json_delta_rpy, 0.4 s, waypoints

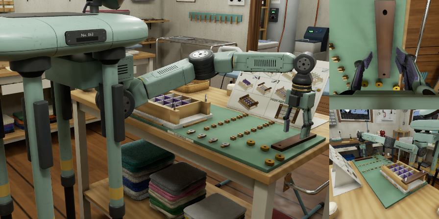R 667 -471 901, 0 0 -100, -15 -99 0, 61. Base. Camera -531 -917 1354, 71 64 -31, 67 -74 1

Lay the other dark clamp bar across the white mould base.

{"arm": {"position": {"x": 2.9, "y": -1.5, "z": -23.0}, "rotation": {"roll": 0.0, "pitch": -0.4, "yaw": -0.5}}, "base": {"forward": 0.0, "left": -0.1, "turn_left": 0.0}}
